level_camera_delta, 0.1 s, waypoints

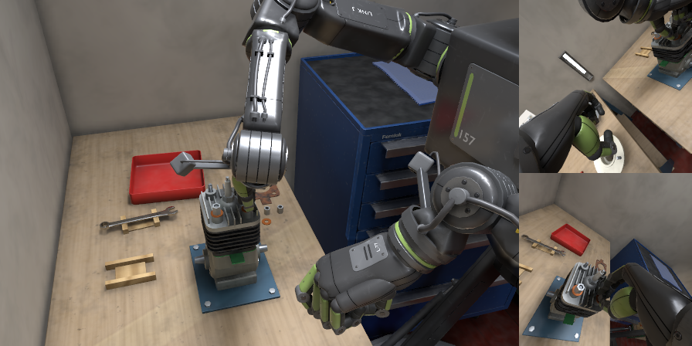R -24 503 632, -2 99 15, -4 -15 99, 4, tips 11 37 124, 23 54 124, 6 57 125, -10 43 56, -22 42 51. L 100 473 368, 0 100 0, 100 0 -1, 18, tips 17 -23 106, 17 -70 108, 6 -44 74, -10 -40 66, -21 -39 60. Base. Camera 706, 0 57 82, 100 0 0

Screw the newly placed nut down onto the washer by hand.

R500499501500500499496t503509497i500497499m500496498r500500500l500500500 L501500500500500500501t500501500i500500500m500500499l500500500 B500500499
